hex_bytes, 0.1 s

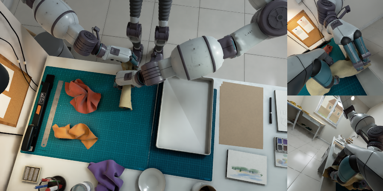R -58 974 457, 33 94 -7, 92 -33 -20, 14, tips 22 41 153, 30 75 154, 6 77 154. L -70 976 349, 0 100 0, 100 0 -9, 13, tips 22 -41 153, 29 -74 154, 6 -74 154. Base. Camera 1038, 1 96 29, 100 -1 0

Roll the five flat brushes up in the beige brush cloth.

7D583D82081A7FF801E288008008008008008008008008007D283980D800800800E98800800800800800800800800800800800800
